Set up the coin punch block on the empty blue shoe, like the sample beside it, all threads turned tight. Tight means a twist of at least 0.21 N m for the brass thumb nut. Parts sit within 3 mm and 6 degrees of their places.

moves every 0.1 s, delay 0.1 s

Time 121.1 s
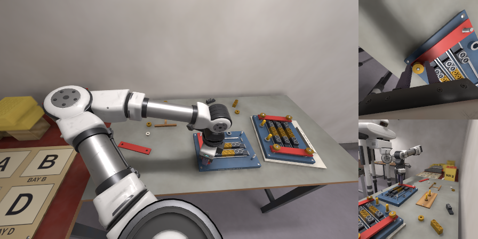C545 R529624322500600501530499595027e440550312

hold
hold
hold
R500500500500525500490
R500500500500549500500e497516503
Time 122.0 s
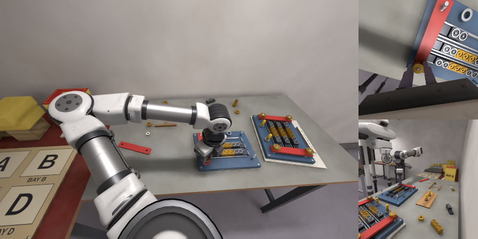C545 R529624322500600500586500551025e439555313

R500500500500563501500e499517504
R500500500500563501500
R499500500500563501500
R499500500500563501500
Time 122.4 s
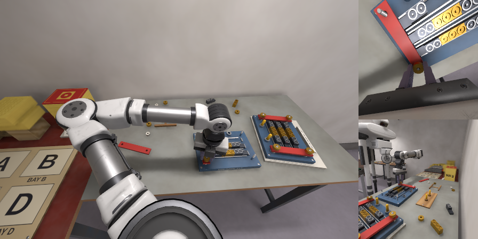C545 R530624322500600500590500456025e438563315

R499500500500564501500
R499500500501563501500
R499500501501563501500
R498500501501563501500
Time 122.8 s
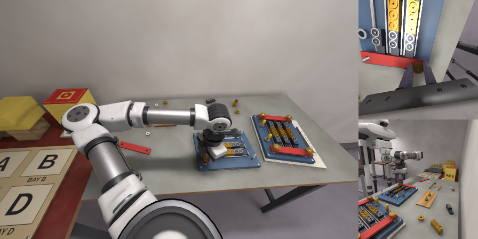C545 R530624321500600500523500403025e438567316

R498500501501563501500e499512501
R498500501501563501500
R498500502501563501500
R499500502501563501500
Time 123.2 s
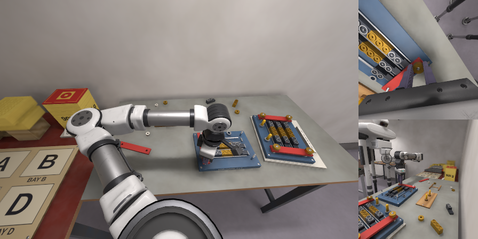C545 R530624321500600499439500421025e438572316

R499500502501563501500
R499500502501563501500
R499500503501563500500e501510501
R499500503501563500500
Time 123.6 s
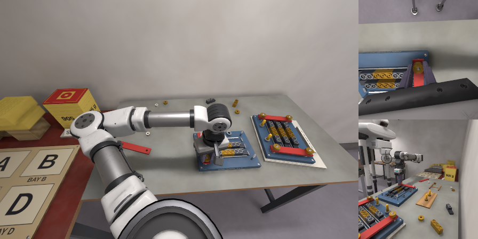C545 R530625321500600499400500497025e439575317

R499500503502563500500
R499500503502563500500
R500500503501563500500
R500500502501559501510e502507502
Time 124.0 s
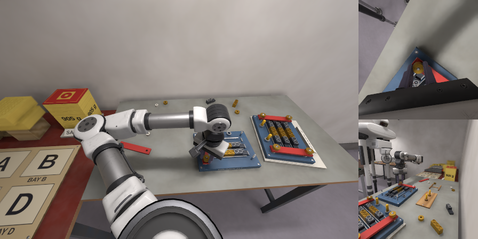C545 R529625321500600499434501575025e439578317

R500500502501538500509
R500500502501516500500
hold
R500500500501496500500
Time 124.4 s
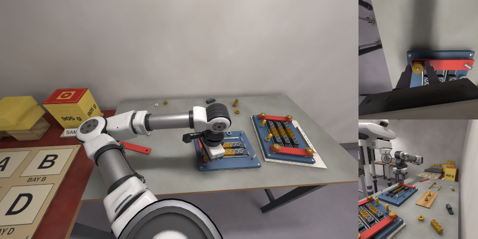C545 R529625322500600500474500597035e439580317

R500500500501475500500
R500500500500453500500
R500500500500440499500
R500500500500437499500e499496499
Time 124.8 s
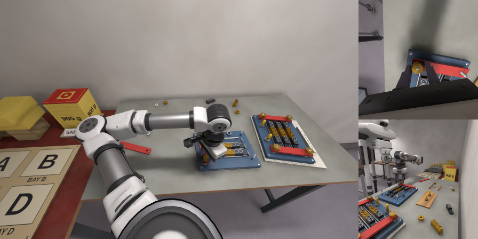C545 R529625322500600501445499583034e439578317

R500500500500437499500
R501500500500437499500
R500500500500437500500
R500500500499437500500
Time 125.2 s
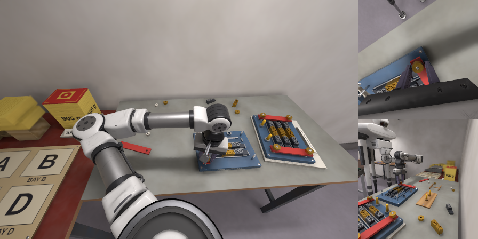C545 R529625322500600501401500511034e439576317

R500500500499437499500
R500500500500437499500e497494498
R500500499500437499500
R500500500500437500500
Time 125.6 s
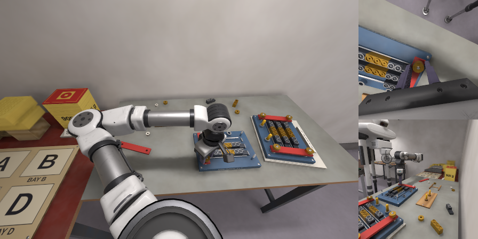C545 R529625322500600500429500430034e438572316

R500500500500437500500
R500500500500437500500e500490499
R500500500500437499500
R500500500500437499500
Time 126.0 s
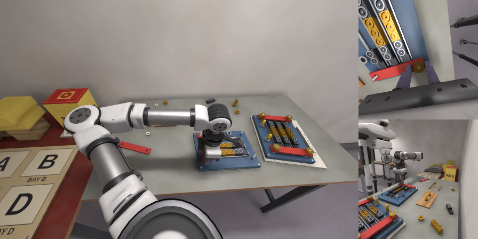C545 R529625322500600500520500402034e438567316

R500500500500437500500
R500500500500437500500e501490499
R500500500500437500500
R500500500500437499500
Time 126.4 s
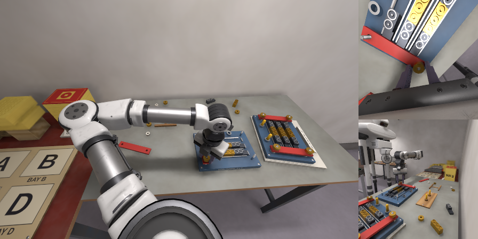C545 R529625322500600500588500453034e439562315

R500500500500437500500
R500500499500437500500e501488498
R500500500500437500500
R500500500500438500500
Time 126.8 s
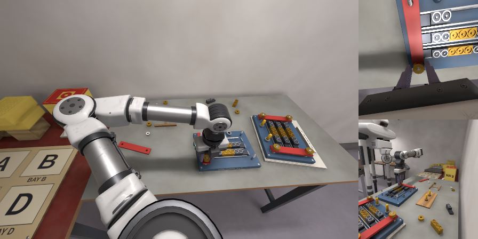C545 R529625322500600500593500538034e439557314

R500500500500438500500
R500500500500441500485e502486497
R500500500500461500500
R500500500500484500500
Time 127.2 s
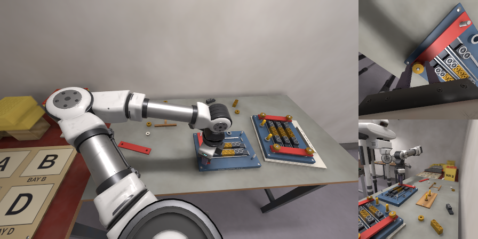C545 R529625322500600500534500594034e440551313

hold
hold
hold
hold
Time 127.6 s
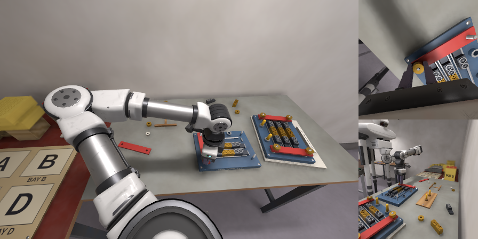C545 R529625322500600500529500596026e440551313

hold
R500500500501524500490
R500500501501549500500
R500500501500562500500e496517503
R500500500500562500500
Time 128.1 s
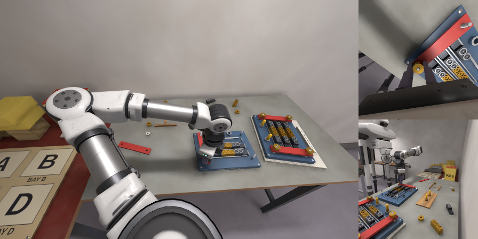C545 R529625322500600500557500582026e440553313

R500500500500563500500
R500500500500563500500
R500500500500563500500e500516503
R500500500500563501500
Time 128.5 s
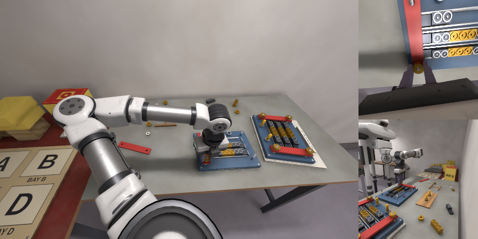C545 R529625322500600500600500498025e439561315

R499500500500563501500
R499500500500563500500
R499499500501563501500
R499499500501563501500
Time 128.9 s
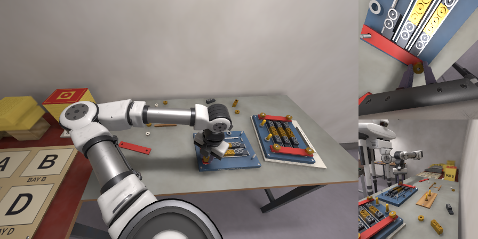C545 R530625322500600500562500421025e438565315

R499499501501563501500e500512502
R498499501500563501500
R498499501501563501500
R498499501501563501500
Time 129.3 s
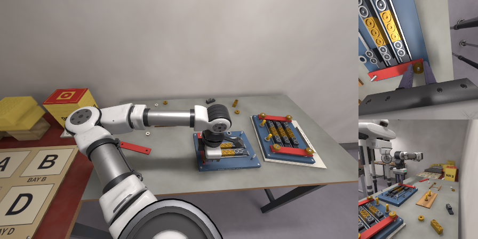C545 R530625321500600500478500402025e438570316

R498499502501563501500
R498499502501562501500
R499499502501562501500e502510502
R499499502501563501500
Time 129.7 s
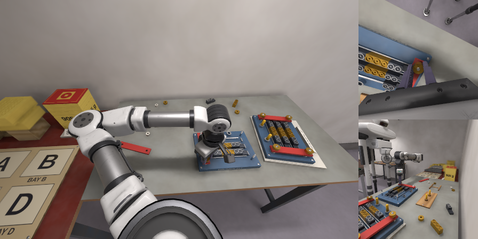C545 R530625321500600499417500445025e438573316

R499499503501563501500
R499499503501563501500
R499499503502563500500
R499499503502563500500
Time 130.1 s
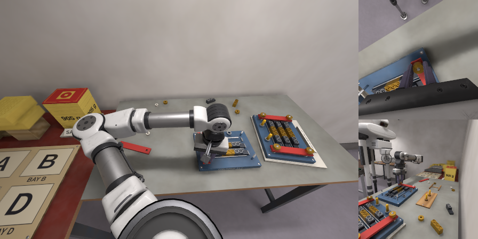C545 R529625321500600499408500539025e439577317

R500499503502563500500
R500499503501559501510
R500499502501538501509
R500499502502515500500
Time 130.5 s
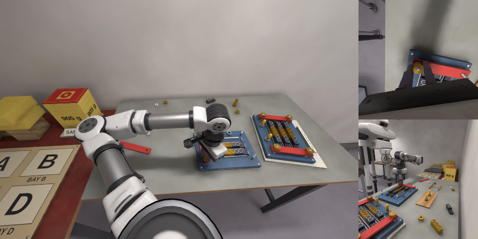C545 R529625321500600499468501595025e439579317

hold
R500499502501500500500
hold
R500500500500496500500
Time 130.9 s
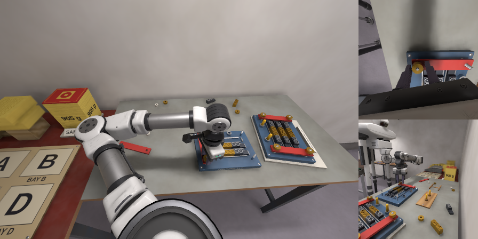C545 R529624322500600500473500596034e439579317

R500500500500475500500e499501500
R500500500500453500500
R501500500500440500500
R500500499500437499500
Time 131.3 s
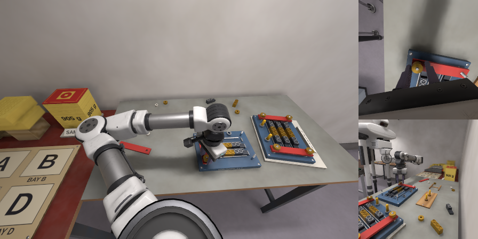C545 R529625322500600500436500576034e439578317

R500500500500437499500
R500500500500437499500e499495499
R500500500500437500500
R500501499500437500500
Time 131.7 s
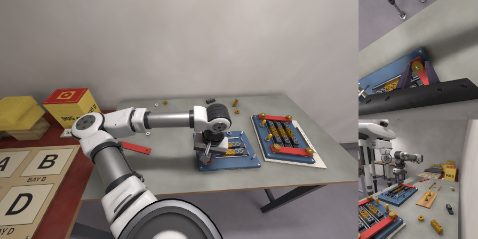C545 R529625322500600501400500499034e439575317

R500500500500437499500
R500500500500437499500
R500500500500437499500e500495499
R500500500500437499500
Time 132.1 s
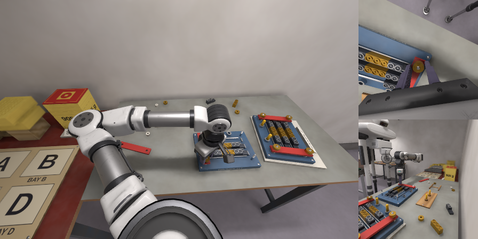C545 R529625322500600501429500429034e438572316

R500500500500437499500
R500500500500437500500
R500500500500437500500
R500500500500437499500
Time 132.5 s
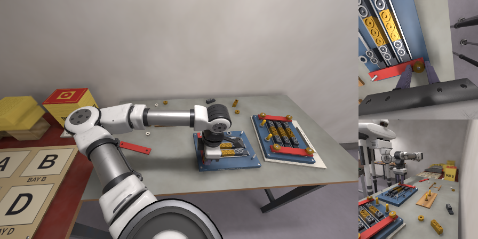C545 R529625322500600500510501400034e438568316

R500500500500437499500e499492498
R500500499500438499500
R500500500500438499500
R500500500500437500500
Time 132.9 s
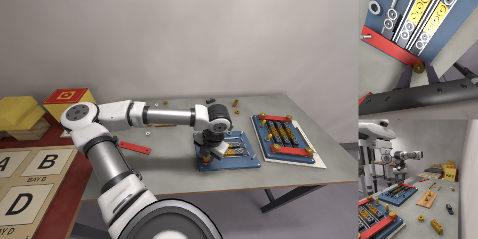C545 R529625322500600500583500444034e438564315

R500500500500437500500
R500500500500437500500e500488498
R500500500500437499500
R500500500500437499500
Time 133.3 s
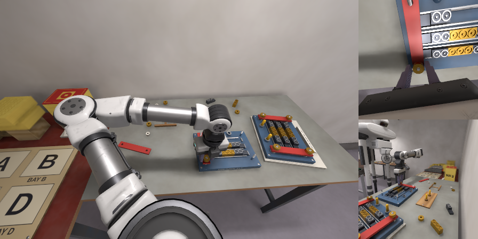C545 R529625322500600500592500538034e439557314

R500500500500437500500
R500500500500441500485e502488498
R500500500500461500500
hold
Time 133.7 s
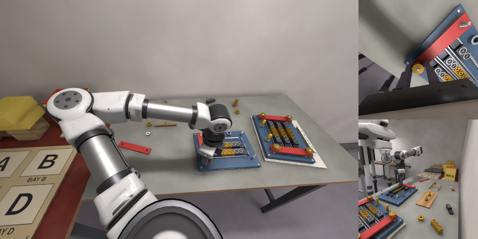C545 R529625322500600501541500591034e440552313

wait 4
R501500500500500500490
hold
hold
R500500500500524500500
